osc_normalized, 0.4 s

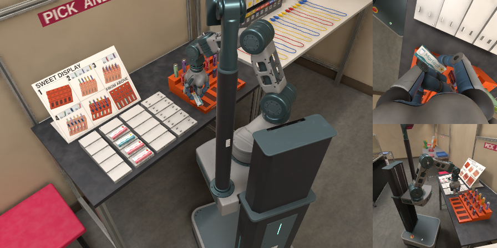R 448 82 934, 5 2 -100, 100 2 5, 0, tips 0 23 127, 22 0 160, 0 -18 94, -22 0 160. Base. Camera -615 425 1875, 68 -18 -71, -31 -95 -6

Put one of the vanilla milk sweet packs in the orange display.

[0.255, -0.518, -0.032, -0.037, -0.026, 0.405, 1.00, 0.000, 0.000, 0.000, 0.000, 0.000, 0.000, 0.000, 0.000, 0.000, 0.000, 0.000, 0.000, 0.000, 0.000, 0.000]
